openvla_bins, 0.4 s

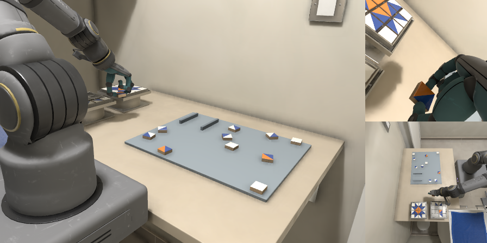R -189 -77 890, -3 93 36, 76 -22 62, 12, tips 14 21 91, 15 56 92, 5 37 53. Base. Camera 346, 3 -93 -36

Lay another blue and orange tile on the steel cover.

64 126 139 129 104 119 0 128 128 128 128 128 128 128 128 128 128 128 128
